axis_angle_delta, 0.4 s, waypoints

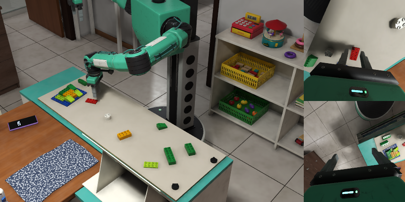R 404 -374 324, -1 0 -100, 0 100 0, 110. L 512 97 72, 0 0 -100, 72 70 0, 38. Base. Camera 1081 1679 1224, -40 -70 -59, -86 51 -1

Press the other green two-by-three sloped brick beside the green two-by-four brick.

right position: 0.0 0.0 0.0; rotation: -0.98 -0.21 -0.06 0.1
left position: -6.4 13.6 -0.1; rotation: 0.01 0.02 1.00 14.2
base: 0.0 0.0 0.0
